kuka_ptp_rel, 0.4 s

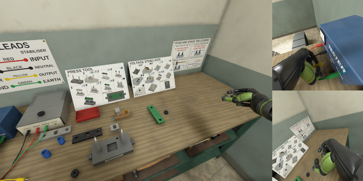R joints 73 90 -67 129 41 -48 131, 501 -329 316, 66 57 -50, 65 -76 -1, 13, tips 17 27 106, 17 67 108, 7 43 74, -10 41 66, -22 39 60. L joints 0 49 38 67 11 -71 87, 304 793 25, 42 11 -90, 46 -88 11, 2, tips 19 -34 106, 19 -56 108, 7 -45 63, -10 -43 56, -22 -41 51. Torso joints 467. Base. Camera 108 9 601, 80 7 -59, 9 -100 0

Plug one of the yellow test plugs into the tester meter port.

R: GRIP(12.7)
L: PTP_REL {A1 5.88, A2 1.55, A3 -4.52, A4 -5.87, A5 -1.17, A6 1.18, A7 0.34}
L: GRIP(0.5)
